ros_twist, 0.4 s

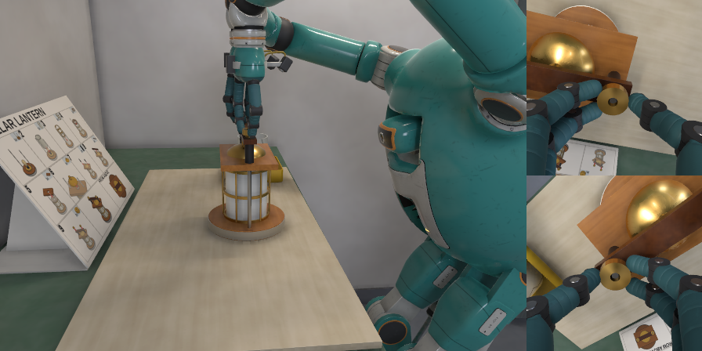R 486 -73 246, 0 0 -100, 56 83 0, 21, tips 0 -20 146, 12 19 147, -12 18 147. L 486 66 246, 0 -1 -100, -16 99 0, 22, tips 0 21 145, 12 -19 146, -12 -18 147. Base. Camera 549 830 403, -11 -94 -31, -99 11 1

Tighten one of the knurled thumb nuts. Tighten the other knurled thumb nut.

right_twist: {linear: {x: -0.001, y: 0.001, z: -0.001}, angular: {x: 0.00, y: 0.00, z: -1.33}}
right_gripper: {position: 0.003}
right_thumb: {thumb_x: 0.000, thumb_y: 0.053, thumb_z: -0.029}
right_index: {index_x: 0.000, index_y: -0.041, index_z: -0.017}
right_middle: {middle_x: 0.000, middle_y: -0.039, middle_z: -0.016}
left_twist: {linear: {x: 0.002, y: 0.001, z: -0.001}, angular: {x: 0.00, y: 0.00, z: -1.33}}
left_gripper: {position: 0.003}
left_thumb: {thumb_x: 0.000, thumb_y: -0.054, thumb_z: -0.027}
left_index: {index_x: 0.000, index_y: 0.045, index_z: -0.018}
left_middle: {middle_x: 0.000, middle_y: 0.040, middle_z: -0.017}
cmd_vel: {linear: {x: 0.000, y: 0.000}, angular: {z: 0.000}}
